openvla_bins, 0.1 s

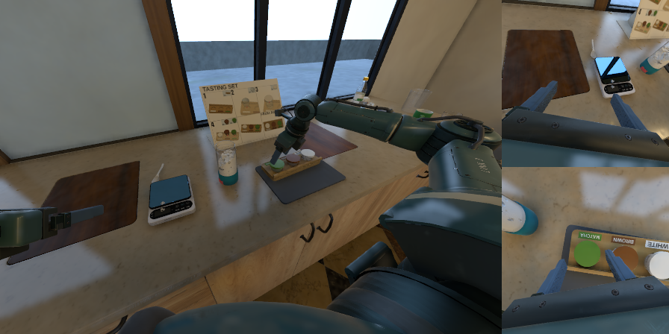R 108 -42 626, -24 59 77, 66 -48 58, 72. L -383 95 354, -3 3 100, 100 -3 3, 100. Base. Camera 446, 0 -79 -62

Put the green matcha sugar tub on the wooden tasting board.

134 126 111 128 128 128 255 128 128 128 128 128 128 231 128 128 128
